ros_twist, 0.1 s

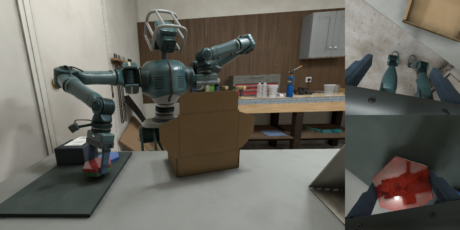R 465 -385 50, 14 -21 -97, -86 -51 -1, 86. L 344 111 231, 10 1 -100, -1 -100 -1, 105. Base. Camera 1067 -289 331, -93 29 -20, 31 95 -4

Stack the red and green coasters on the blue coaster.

right_twist: {linear: {x: -0.210, y: 0.050, z: 0.099}, angular: {x: -0.04, y: -0.02, z: 0.09}}
right_gripper: {position: 0.076}
left_twist: {linear: {x: 0.000, y: 0.000, z: 0.000}, angular: {x: 0.00, y: 0.00, z: 0.00}}
left_gripper: {position: 0.105}
cmd_vel: {linear: {x: 0.000, y: 0.000}, angular: {z: 0.00}}
